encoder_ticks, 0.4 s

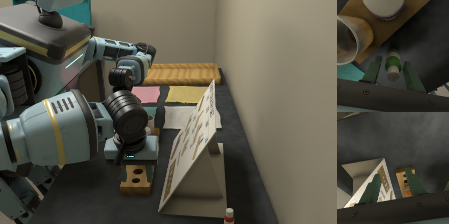R joints 114 83 -89 115 -72 81 -59, 401 -366 178, -1 35 -94, -100 0 1, 50. L joints 96 37 -95 141 69 -90 50, 275 122 61, -1 -1 -100, -81 -58 1, 45. Torso joints 432. Base. Camera 520 -1004 624, -6 91 -40, 100 5 -2
3345,2991,1037,3362,1230,2966,1380,50,3139,2470,962,3650,2828,1019,2615,45,432,0,0,2048

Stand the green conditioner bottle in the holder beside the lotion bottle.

3345,2991,1037,3362,1230,2966,1380,50,3125,2471,949,3641,2803,1027,2610,45,432,0,0,2048
